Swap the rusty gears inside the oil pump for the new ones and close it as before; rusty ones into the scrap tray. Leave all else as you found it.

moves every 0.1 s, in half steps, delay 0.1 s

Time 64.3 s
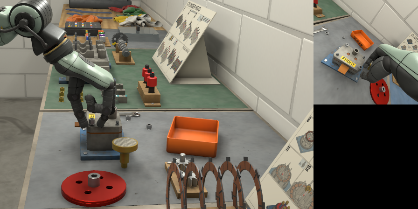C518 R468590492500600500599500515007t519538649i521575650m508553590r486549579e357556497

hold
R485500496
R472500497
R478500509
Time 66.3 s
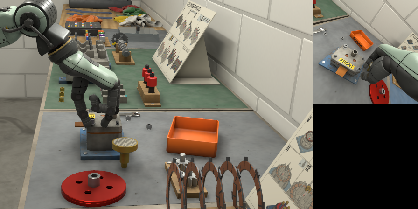C518 R467590491500600501599500514006t516539648i521574650m508553590r486549579e356556497

R479498524t503499501
R495500529t504498501
R493502535
R484502538i501492499
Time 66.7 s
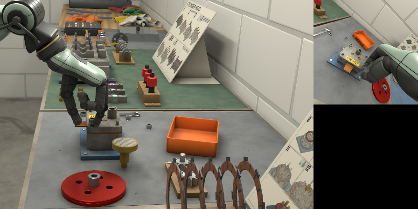C518 R465590496501600500599499514011t519538648i520582651m508553590r486549579e352556497

R482500537i502490498
R519500524i501490498
R559500512i500497499
R550502493i499501500
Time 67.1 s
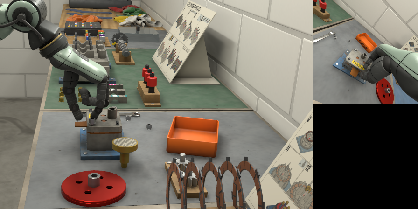C518 R468590502501600500599499515006t519538648i521572649m508553590r486549579e357556496

R520502477i499503501
R503498470i500502501
R504498468
R514500465t492501500
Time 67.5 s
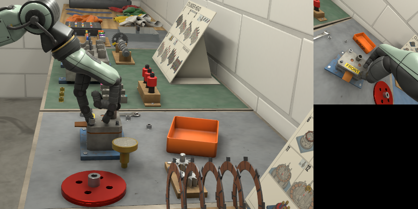C518 R471590497500600501599500515011t527534649i521575650m508553590r486549579e360556496

R515502464t489504499
R483500470t489510498
R445500483t496508498
R450498507t501501500
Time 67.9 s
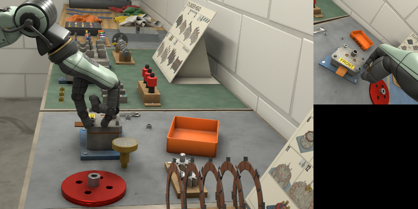C518 R467590491500600501599500515006t516539648i521574650m508553590r486549579e356556497

R479498524t503499501
R497500530t503498501
R495504534t502499500
R483504535i501492498
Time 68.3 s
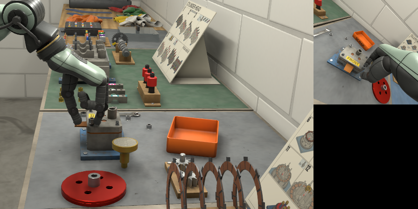C518 R465590496501600500599499514011t519538649i520582652m508553590r486549579e352556497

R481502531i501490498
R518500523i501491498
R560500513i500498499
R552502494i500502500
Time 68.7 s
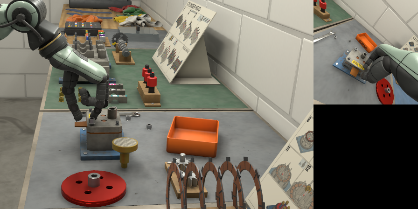C518 R468590502501600500599499515006t519537649i521572649m508553590r486549579e357556496

R520502477
R502498471
R504498468
R515500464t494502499
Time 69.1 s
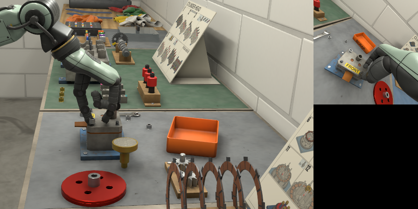C518 R471590497500600500599500515012t525532650i521574650m508553590r486549579e360556496

R521502466t492506499
R498502479t495510498
R467500490t499504499
R467498497t502500500
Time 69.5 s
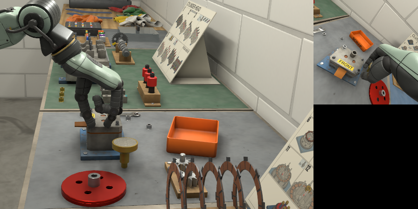C518 R470590492500600500599500515005t517539648i521574650m508553590r486549579e359556496

hold
hold
hold
R503500500
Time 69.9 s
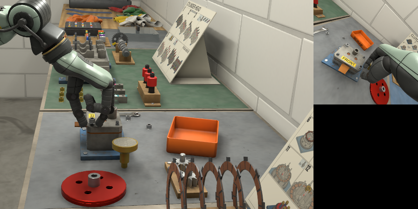C518 R469590491500600500599500515006t519538648i521574650m508553590r486549579e357556497

hold
hold
hold
R499500504501494498500
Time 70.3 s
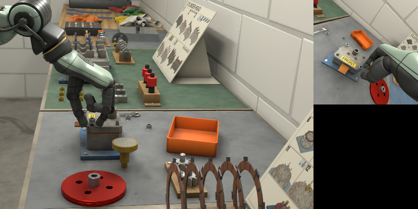C518 R468590492500600500599500515006t519538648i521574650m508553590r486549579e357556497

R499500512501488496500
R495498516502482494500
R493498520502478494500
R495498516502482494500
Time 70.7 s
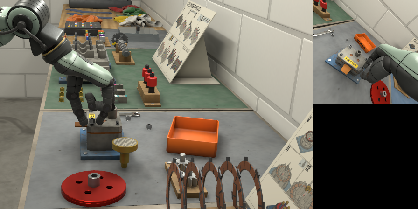C518 R467590495505600501596495529006t519538648i521574650m508553590r486549579e356556497

R497500510502488494500
R498500506
R500500503500498500500
hold
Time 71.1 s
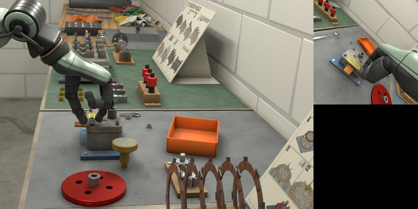C518 R468589497507600502594493533006t519538648i521574650m508553590r486549579e355556497

hold
Rt500501500
Rt500504500i500497500
hold
Rt500504500
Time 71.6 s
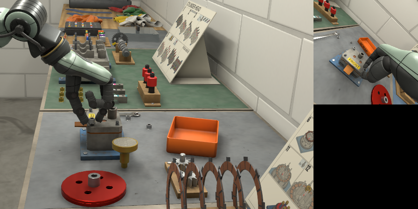C518 R468590497506600502594493532003t519541649i521572650m508553590r486549579e355556497

Rt500504500i500497500
Rt500501500i500499500
Rt501505498i501495498m500499498r500500498
Rt501509497i501491497m500499496r500500496
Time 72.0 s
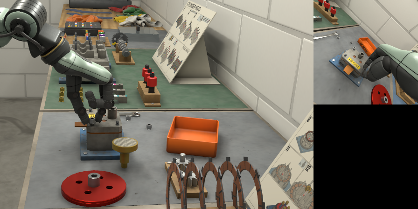C518 R468589496506600502594493532001t519542649i521571650m508553589r486549579e355556497

Rt501510497i501491497
R500496500t501510497i501491497m500500496r500500497
R500494500m500500496r500500497
Rm500500496r500500497
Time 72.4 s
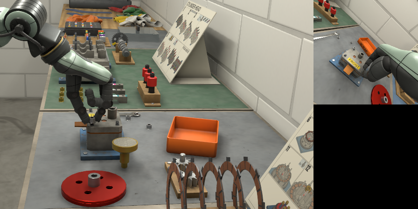C518 R468589497506600502594493532000t519543648i522570649m508552584r486549574e355556497

R500498500m500500496r500501497
Rm500500496r500501497
R500496500
R500480503m500500497r500501497
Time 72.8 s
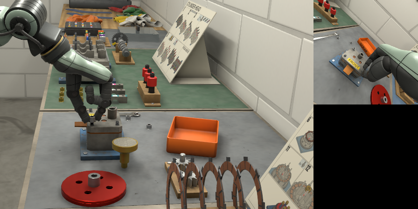C518 R467588497506600502594493532000t519543648i522570649m508553579r486550571e355556497

R503464510
R520464540500504500500m500501497r500501498
R537474573500510500500
R547488593500512500500
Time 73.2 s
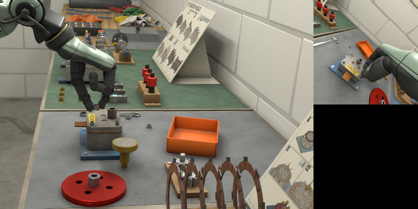C518 R472581505507600502595493529000t519543648i522570649m508553576r486551568e360556496

R548500599500512500500
R548512599501512498500
R546528592501512498500
R540552580501510498500
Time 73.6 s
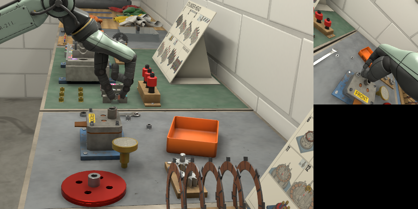C518 R482584526506600501598494520000t519543648i521570649m508554576r486551568e370555498

R532574567501508498500
R523588550501506498500
R517588533501504498500
R508570516
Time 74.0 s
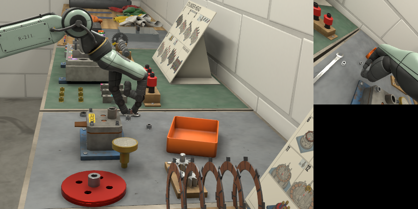C518 R488602538506600500599494515000t519543648i521570649m508554576r486551568e374555501

R502546504
R500524497
hold
hold
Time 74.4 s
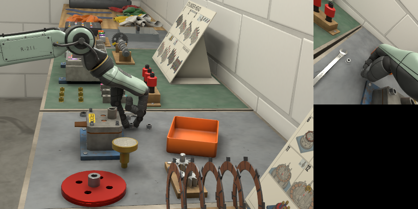C518 R489608539507600501599493515000t519543648i521570649m508554576r486551568e374555501

hold
Rt501507498i501493498r500501499
Rt500503499i500498499r500500499
Rt500499500i500501500r500499500
Rr500499501
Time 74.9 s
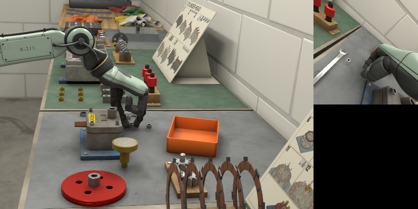C518 R489608539507600501599493515001t519542648i521571649m508554576r486551567e374555501

Rt500499500r500500501
Rt500499500i500501500
Rt500496500i499503500
Rt500492500i499506500m500499503r500499503
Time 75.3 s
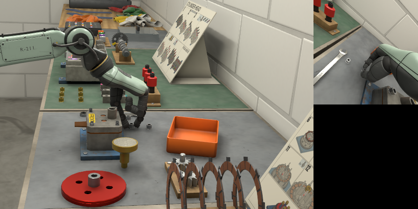C518 R489608539507600501599493515003t519541648i521573650m508554576r486551568e374555501

Rt500490500i499506500m500500505r500499506
Rt501491500i500503500m500497507r500499506
R499500502t501493501m500499508r500499507
R500488500m500500505r500499505
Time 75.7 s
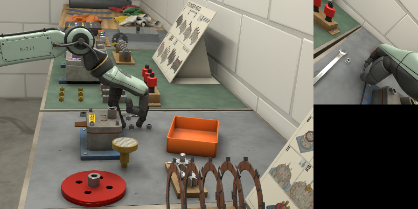C518 R489608539507600501599493515014t520532648i521578650m508551583r486549575e374555501

R500476500m500502504r500499504
R500472500t500502500m500500503
R500476500t500504500m499500503
R500486500m499500503r500500501
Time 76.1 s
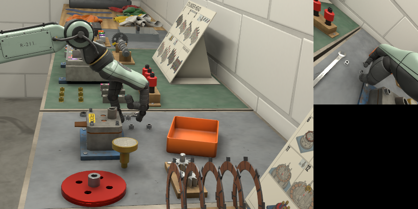C518 R489603539507600501599493515015t520531649i521578650m508552588r486548579e374555501

Ri499500500
hold
hold
R500474497t499503500i500498500
R497448490t500502500i500499500
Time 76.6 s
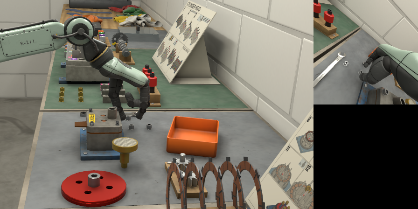C518 R488602538507600501599493515013t520533649i520579650m508552590r486548580e374555501

R489430474500500503500t500505499i501496499m500500498r500500498
R481424456501500506500t500502500i500499500m500501500r501500500
R474434435500500507500r501500500
R469456421497500508500t500504499i500497499m500500499r500500499
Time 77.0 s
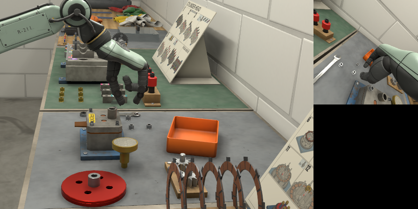C518 R485585529504600501599495515009t520537649i521577650m508553589r487548579e373555500

R471492425497500508500t500501500i500499500m500500501r499500500
R476522439500500507500t500501500
R487538465t500504499i500497500m500500499r500500499
R497538488t500499500i500500501m500500501r500500501
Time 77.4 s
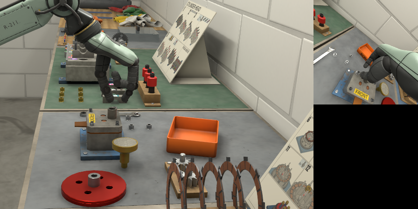C518 R479586517501600501599499515007t520538648i521576650m508553590r486548579e368555497

R500524500t500501500i500499500m501500500
Rt500497501i500501501m500500501
hold
R500500500
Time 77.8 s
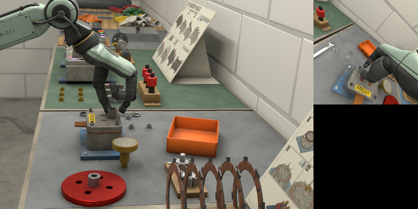C518 R479590516500600501599500515006t520538649i521575651m508552590r486548580e368555497

R497500500
R484500498
R471500498
R480500510
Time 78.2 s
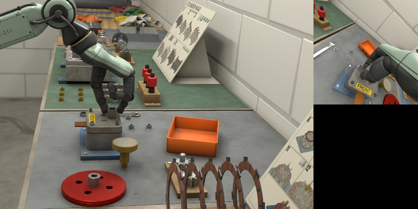C518 R476590516500600501599500515007t520538649i521575651m508552590r486548580e364556497

R495500524
R498500529
R491500536
R482502537499500502500i501494498
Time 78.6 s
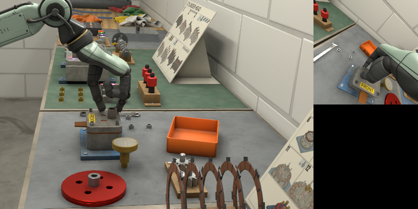C518 R475590521501600500599499514011t520538649i520582652m508553590r486548580e364556497

R483502532i502491497
R520500523i501491497
R562498511i500498500
R552500494i500501501
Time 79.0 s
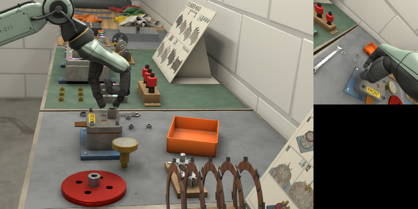C518 R481590526500600500599500514006t520537649i521573649m508553590r486548580e370555499

R517502478i500502501
R500500470
R503498467t496500500i499501500
R513500462t492499500
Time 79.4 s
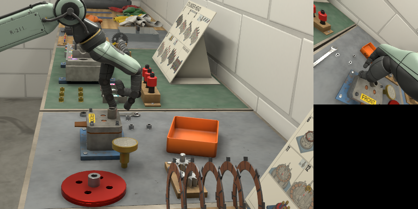C518 R482590523500600500599500515007t530538649i521575650m508553590r486548580e372555498

R515502461t491499500
R481504463t486502499
R447504470t484509498
R453500499t491507498
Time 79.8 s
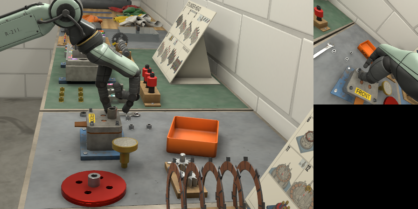C518 R478590516500600500599500514009t520536649i521575650m508553590r486548580e366556497

R481498526t496503499
R493500535t501501500
R492502537t503499501
R483504535502498501500t503499501i501493499
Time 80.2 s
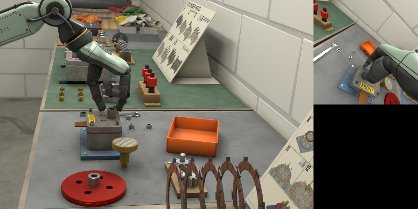C518 R475590521500600500599500514010t518538648i520582651m508553590r486548580e364556497

R483502532i501490498
R520498523i502490498
R559498512i500497500
R552502494i500502501
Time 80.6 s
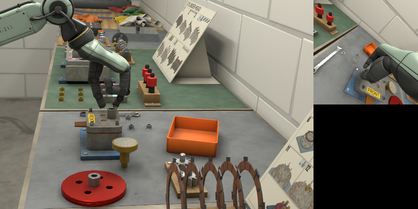C518 R479590527500600500599500515006t519537649i521572650m508553590r486548580e370555499

R520502477
R501498468
R503498467
R512500464t492500500
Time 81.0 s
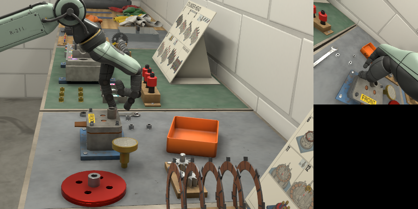C518 R482590522500600501599500515009t529536649i521574650m508553590r486548580e371555498

R516500462t491502499
R484500465t487508498
R447500480t492511497
R450500507t498503499
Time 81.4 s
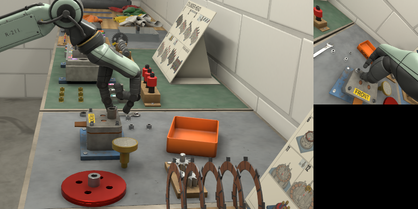C518 R478590516500600501599500514007t517538648i521574650m508553590r486548580e366556497

R478498526t502500500
R494502531
R493504535
R484502538i501493498
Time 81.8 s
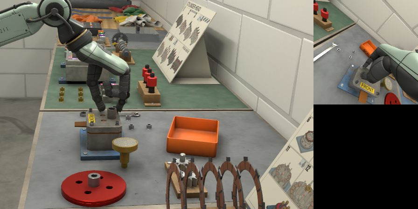C518 R476590521501600500599499514010t519538648i520582652m508553590r486548580e364556497

R483500535i501491497
R519498524i501490497
R559498512i500498500
R552502491i500501501
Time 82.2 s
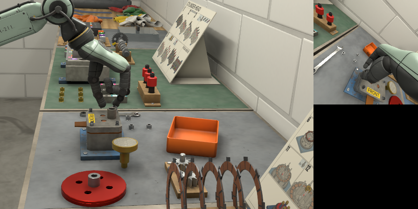C518 R479590527500600500599500515005t519538648i521572649m508553590r486548580e370555499

R521502476i500503501
R503500470
R503498467t496500500
R512500464t492500500
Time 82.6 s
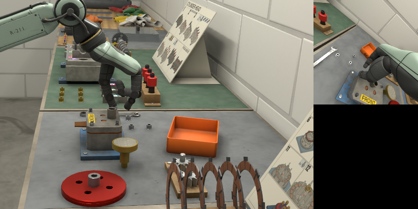C518 R482590522500600501599500515010t531535649i521575650m508553590r486548580e371555498

R515500461t491500500
R482500464t484506498
R447500477t489512497
R451500505t497504499
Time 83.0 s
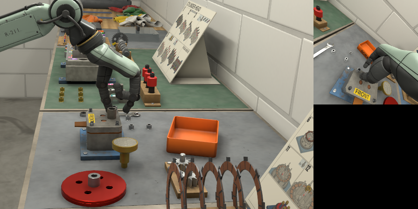C518 R478590516500600501599500514008t517537648i521575650m508553590r486548580e366556497

R479498527t502501500
R496500532t503499501
R493502535i500497500
R484504538t501500500i501493499
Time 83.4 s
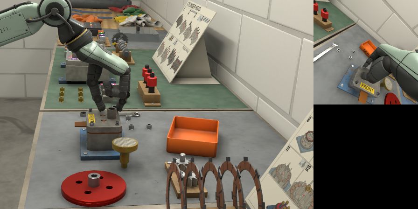C518 R475590522500600500599500514011t518537649i520582651m508553590r486548580e364556497

R483502535t501500500i501490498
R519498524i502490498
R560498510i500498499
R552502491i499502500
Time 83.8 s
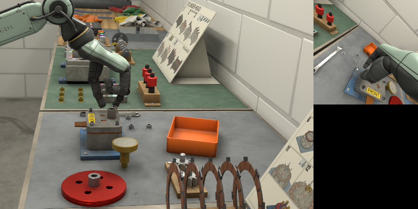C518 R479590527500600500599500515006t519538649i521572649m508553590r486548580e370555499

R518502476i499503501
R502498471
R503498467
R513500462t492501500
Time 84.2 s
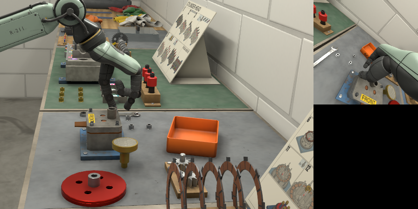C518 R482590522500600501599500515009t528536649i521575650m508553590r486548580e371555498

R518500463t491502500
R500500470t490509498
R474502485t494510497
R470500497t499503499
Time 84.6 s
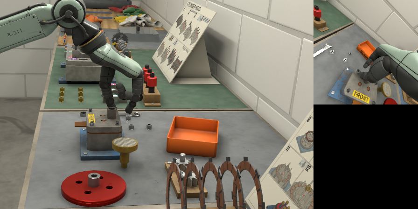C518 R480590516500600500599500515005t517540648i521575650m508553590r486548580e369555497

R483498502
Rt502498501
Rt502498501
Rt501499500
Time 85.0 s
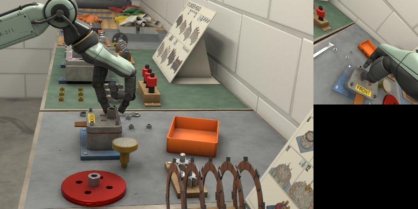C518 R479590516500600500599500515007t518538649i521575650m508553590r486548580e367555497

hold
hold
hold
R485500496
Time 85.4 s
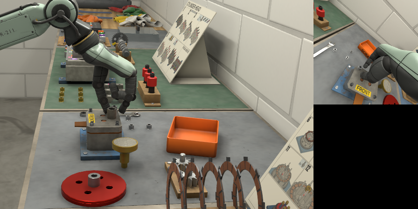C518 R479590517500600500599500515007t519538648i521575650m508553590r486548580e368555497

R472500497
R480500510
R493500525
R497500530
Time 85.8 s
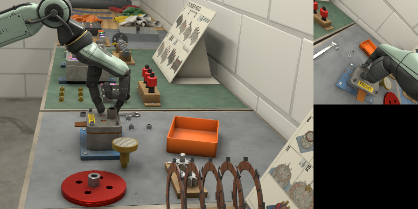C518 R475590518501600500599499514008t519538648i520577651m508553590r486548580e364556497

R491502536
R483502535i501493498
R483500532i501491498
R520500523i501491497
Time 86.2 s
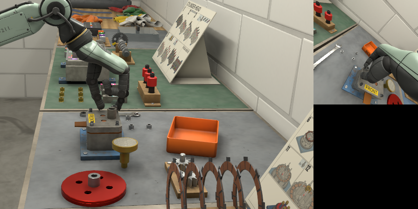C518 R474590525500600500599500515007t519538648i521575650m508553590r486548580e363556497

R559500512i500498499
R550500493i500501500
R520502477
R503500470
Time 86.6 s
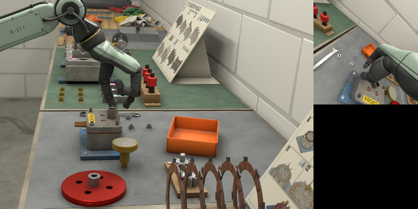C518 R482590525500600500599500515007t523537649i521574649m508553590r486548580e371555499

R503498467i500501501
R513500462t492500500
R516500462t491501500
R483500467t491508499
